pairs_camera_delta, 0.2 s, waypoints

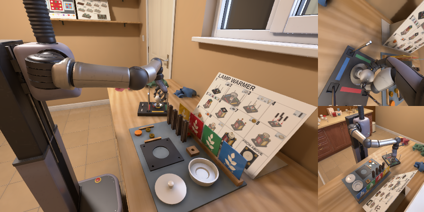R -4 -49 887, -41 78 47, 81 55 -20, 32, tips 12 16 105, 20 61 106, 5 61 105, -8 37 46. Base. Camera 458, 2 -88 -47

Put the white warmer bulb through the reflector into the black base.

position x=+0 y=+1 z=+1 rotation rx=+0.3 ry=-9.4 rz=-4.3 grip=+3 thumb thumb_x=+0 thumb_y=-3 thumb_z=+0 index index_x=+0 index_y=+2 index_z=+0 middle middle_x=+0 middle_y=+2 middle_z=+0 ring ring_x=+0 ring_y=+0 ring_z=+0 | base forward=+0 left=+0 turn_left=+0.0
